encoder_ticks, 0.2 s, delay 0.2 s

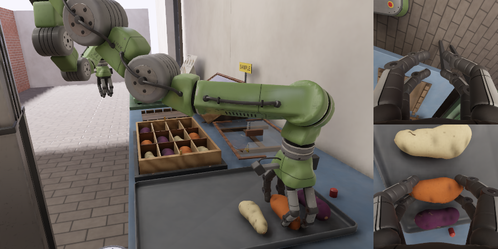R joints 45 37 -2 53 151 112 23, 463 -536 29, 4 15 -99, 26 95 16, 58, tips 19 -35 146, 18 39 146, -18 40 146, -18 -46 147. L joints 60 -11 48 76 118 151 -26, 276 539 142, 0 0 -100, -12 99 0, 19, tips 19 17 146, 18 -17 146, -18 -17 146, -18 16 147. Torso joints 792. Base. Camera 54 -891 398, 42 86 -31, 89 -45 -4
2565,2468,2020,2650,3769,3324,2309,58,19,-35,146,18,39,146,-18,40,146,-18,-46,147,2736,1926,2599,2914,3389,3763,1752,19,19,17,146,18,-17,146,-18,-17,146,-18,16,147,792,0,0,2048

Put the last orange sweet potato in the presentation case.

2561,2411,2104,2751,3661,3516,2220,43,18,-29,145,18,25,144,-18,25,144,-18,-28,145,2736,1926,2599,2914,3389,3763,1752,19,19,17,146,18,-17,146,-18,-17,146,-18,17,147,792,0,0,2048
